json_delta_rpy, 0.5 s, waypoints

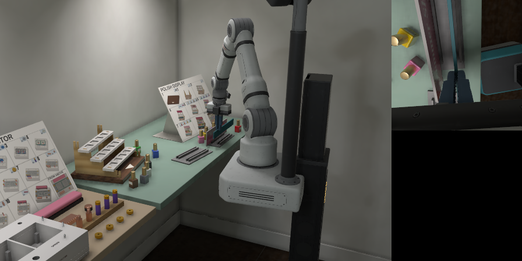R 333 -415 95, 0 0 -100, -99 13 0, 4. Camera -242 1734 807, 29 -90 -31, -95 -31 1

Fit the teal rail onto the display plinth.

{"arm": {"position": {"x": 57.8, "y": 107.2, "z": 63.5}, "rotation": {"roll": 0.1, "pitch": 0.1, "yaw": 0.3}, "grip": 0.00}}
